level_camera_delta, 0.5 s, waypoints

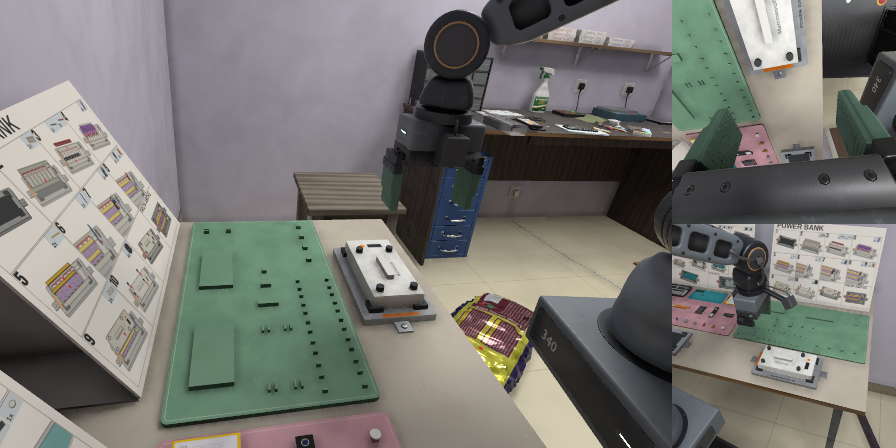R 141 201 515, 1 100 0, 97 0 23, 94. Base. Camera 1192, 4 44 90, 100 -9 0

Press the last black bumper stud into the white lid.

R500504495499500500500 B500500500
